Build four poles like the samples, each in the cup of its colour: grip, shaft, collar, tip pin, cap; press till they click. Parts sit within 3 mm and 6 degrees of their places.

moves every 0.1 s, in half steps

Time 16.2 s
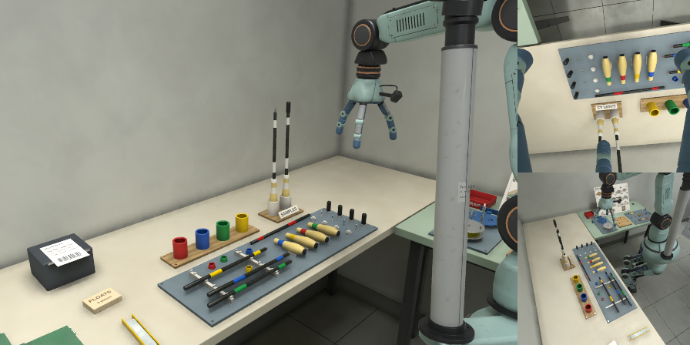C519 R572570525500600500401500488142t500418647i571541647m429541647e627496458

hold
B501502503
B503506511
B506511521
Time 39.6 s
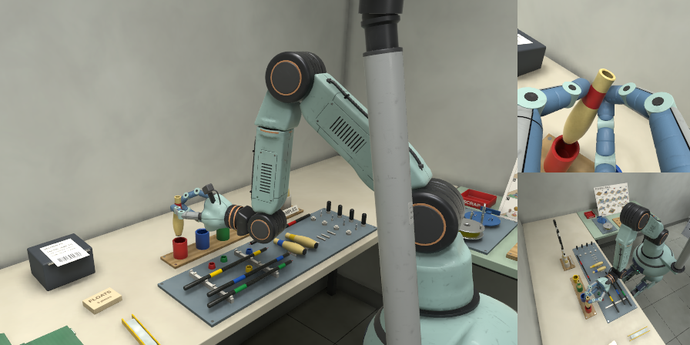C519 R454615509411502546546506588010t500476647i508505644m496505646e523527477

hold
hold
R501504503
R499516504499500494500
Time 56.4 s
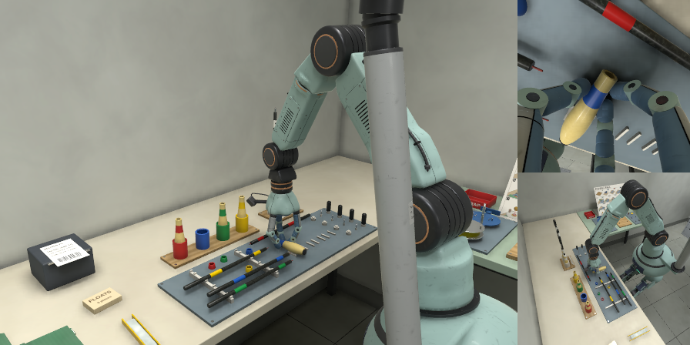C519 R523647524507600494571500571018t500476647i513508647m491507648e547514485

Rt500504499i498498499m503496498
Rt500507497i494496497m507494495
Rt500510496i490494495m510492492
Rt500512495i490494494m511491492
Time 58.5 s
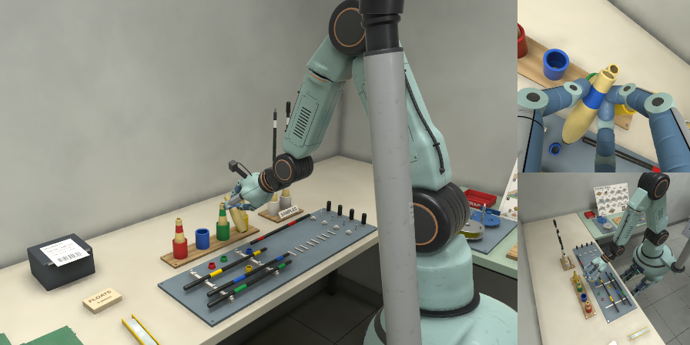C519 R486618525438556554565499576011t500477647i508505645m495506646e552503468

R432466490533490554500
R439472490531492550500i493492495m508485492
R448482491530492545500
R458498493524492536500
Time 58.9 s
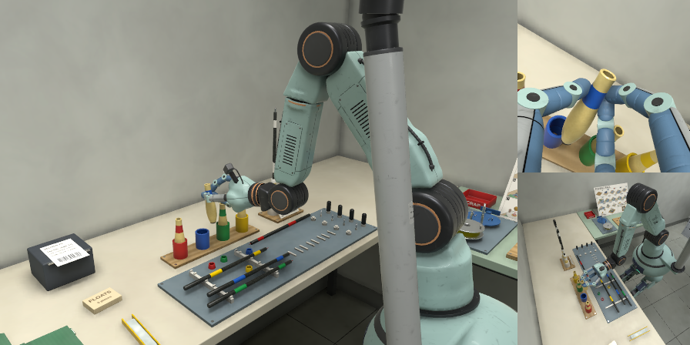C519 R472610523421516558560503580011t500477647i508505645m495505646e538515476

R472512495516494526500
R485524497509498516500t500517492i494492495
R497532498
R500522500
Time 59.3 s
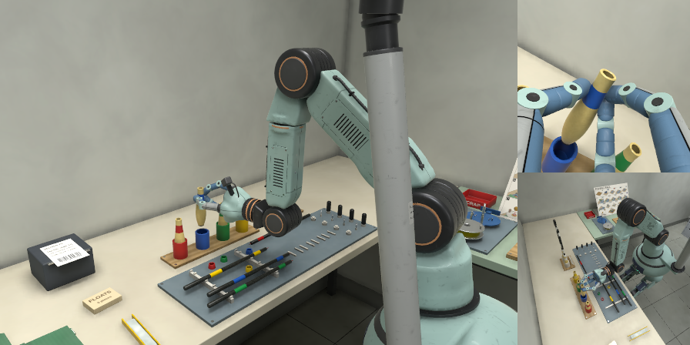C519 R468614522418502557557504582011t500477647i508505645m495505646e528526482

hold
R500502500i495492496m507485492
hold
R500504500
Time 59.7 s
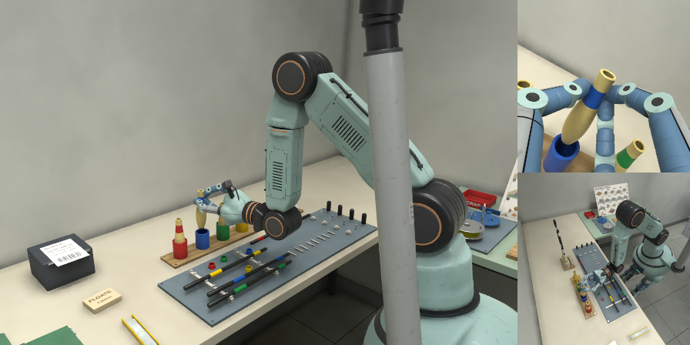C519 R468615522418502557557504582011t500477647i508505645m495505646e527528483

R501514503501500496500
R501530503500500493500
R499540502
R499544502
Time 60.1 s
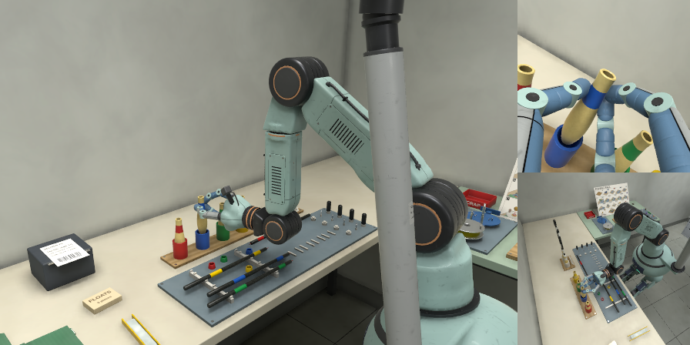C519 R468621523418504557557502582011t500477647i508505645m495505646e525531485

R500546500i496492496
R500542500
R500530500
R500518500
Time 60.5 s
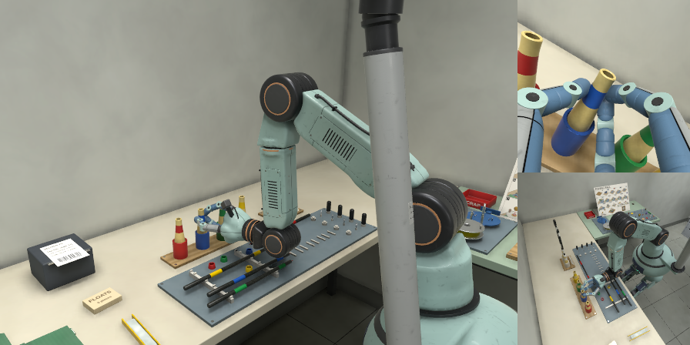C519 R468629523418504557557503582011t500476647i508505645m495505646e521540488

R500508500
hold
hold
R501500498t500509496i498496498m504494497
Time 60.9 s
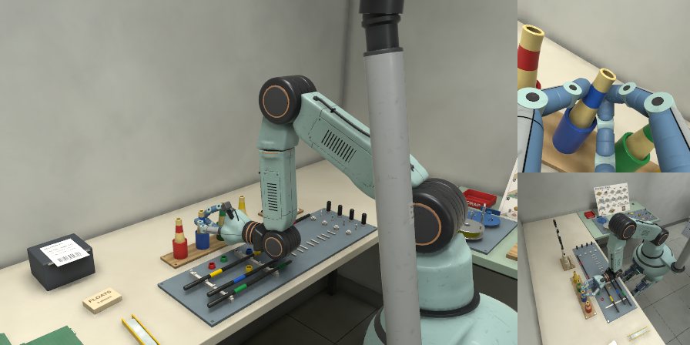C519 R468630523418504557557503582011t500476647i509505645m495505646e520541488

Rt500501500i499500500m500500501
R503500499t500498500i502501500m498501500
R505500496t500496500i504502500m496502500
R518494488t500490499i513507500m484507499
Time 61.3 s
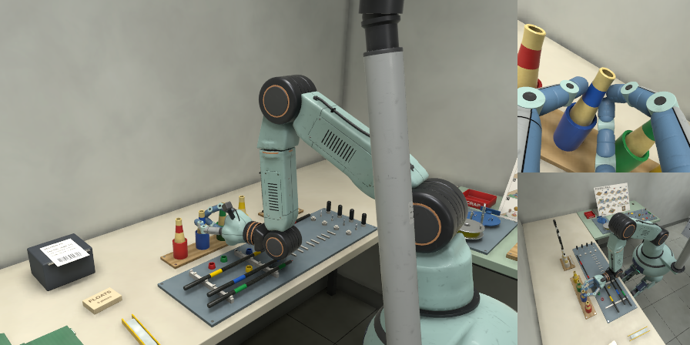C519 R469630522418504557557503582017t500473647i511506645m493507646e520541488

R528486480t500487499i517509501m476511499
R527482478507498493500t500494499i514508501m481508500
R522484479515494481500t500502500i508505501m490504501
R515490481525492471500t500506500i503502501
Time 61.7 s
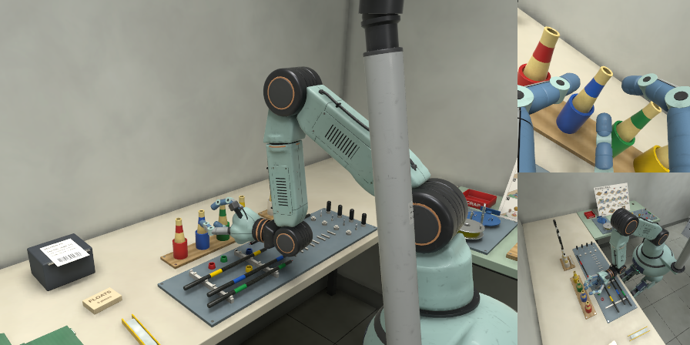C519 R474627517417508555555491583047t500466647i526515646m473516646e523536487

R508494481531490461500
R501498481539484454500
R500500483542480449500t500501500
R500500483544478446500
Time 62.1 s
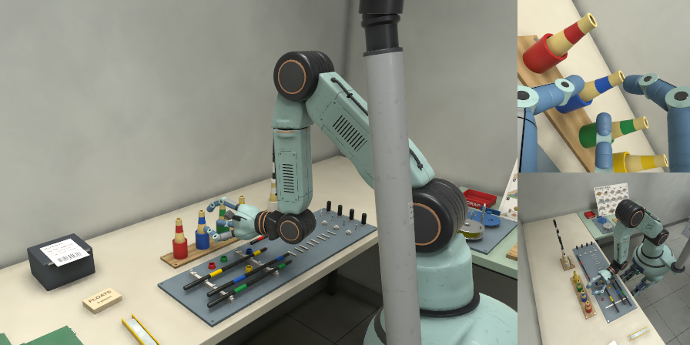C519 R475627513416523550534450580045t500469647i526515647m474515647e528527484

R498500482543476447500
R498502482545472448500
R498504482544470450500
R498502482543468452500
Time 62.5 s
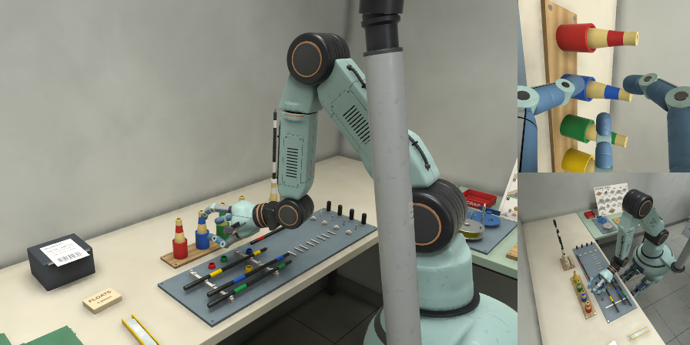C519 R474628509418539542493421560045t500469647i526515647m474515647e535518478

R500502483543466452500
R501502481541464451500
R501502481540462452500
R501502481540460455500
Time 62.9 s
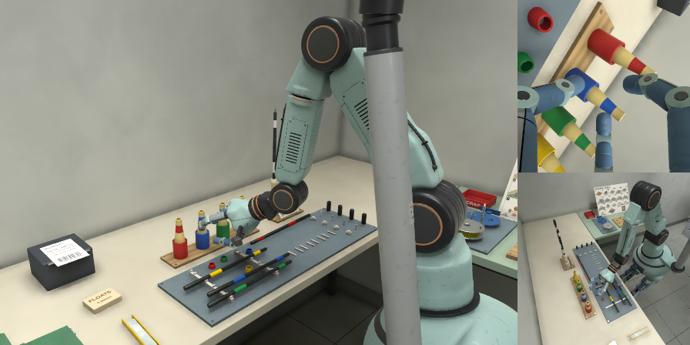C519 R475629504425556535451417526045t500469647i526515647m474515647e541511472

R501502481539458454500
R504502481538454455500
R504500481537452457500
R502500482535452459500
